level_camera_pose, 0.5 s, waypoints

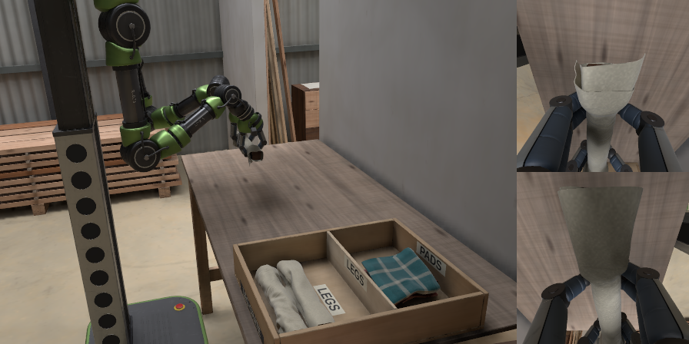R -45 530 1608, 1 99 11, -97 4 -25, 1, tips 0 -10 143, 12 7 145, -12 10 145. L -76 529 1716, 6 99 -9, 97 -3 24, 0, tips 0 10 143, 12 -4 145, -12 -5 145. Base. Camera 685, -2 35 94, 100 4 0
R489632652501599511403504475001t500500500i500500500m500500500 L481632679506599491597497524000t500500500i500500500m500500500 B500500500

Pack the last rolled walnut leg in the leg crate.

R489632652501599511403504475000t500504498i500497499m500495498 L481632679506599491597497525000t500495498i500504499m500504498 B500479500
